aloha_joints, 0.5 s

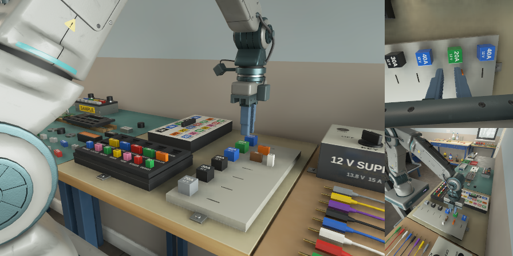R joints 14 30 11 96 -7 55 90, 584 -52 83, 0 -1 -100, 100 1 0, 18. Torso joints 474. Base. Camera -12 -294 275, 79 54 -29, 57 -82 0
[0.240, 0.518, 0.196, 1.674, -0.127, 0.965, 1.567, 0.16, 0.474, 0.000, 0.000, 0.000]

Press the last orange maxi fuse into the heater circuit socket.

[0.278, 0.608, 0.175, 1.578, -0.133, 0.965, 1.504, 0.16, 0.475, 0.000, 0.000, 0.000]
